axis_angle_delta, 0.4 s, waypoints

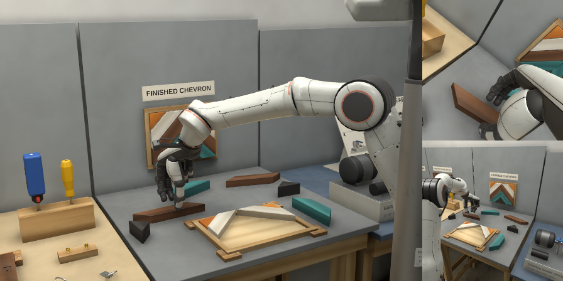R 562 513 56, 2 2 -100, 93 37 3, 51, tips 22 30 177, 34 103 178, 9 103 178, -14 58 94, -31 55 85. Base. Camera -673 541 533, 96 -11 -24, -12 -99 -3

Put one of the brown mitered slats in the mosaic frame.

position: 0.5 1.0 -1.6; rotation: -0.45 -0.57 -0.69 0.5; thumb: 0.0 0.0 0.0; index: 0.0 0.1 0.0; middle: 0.0 0.0 0.0; little: 0.0 0.0 0.0
